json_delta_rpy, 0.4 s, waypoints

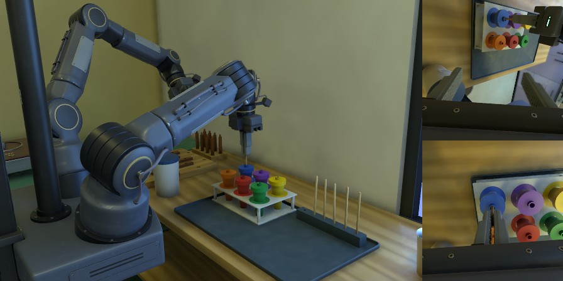R 607 66 960, 3 0 -100, 0 -100 0, 4. L 519 231 1059, 1 -65 -76, 0 -76 65, 91. Base. Camera -244 -947 1380, 55 78 -28, 81 -58 -4

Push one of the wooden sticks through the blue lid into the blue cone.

{"right": {"position": {"x": -0.1, "y": 0.1, "z": -16.1}, "grip": 0.00}, "left": {"position": {"x": -0.2, "y": 0.2, "z": 0.0}}}
